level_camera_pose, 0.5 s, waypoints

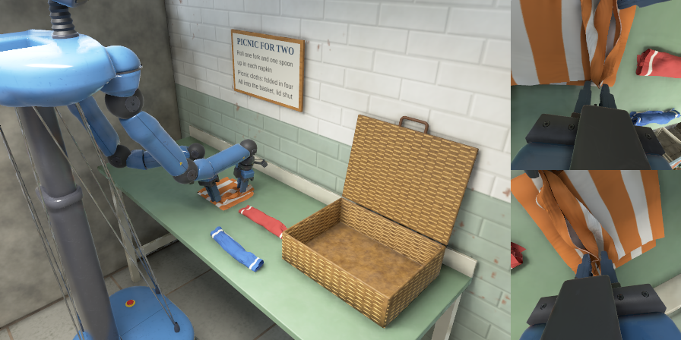R -88 917 1562, -17 97 17, -45 -24 86, 20. L -198 914 1470, 32 93 -17, 63 -34 -70, 20. Base. Camera 1772, -1 47 88, 100 3 0
R478729641483597517455476586020 L450729618532593483563466430020 B500500500

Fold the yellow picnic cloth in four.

R479724641486598516454479586020 L447723617529594483563468429020
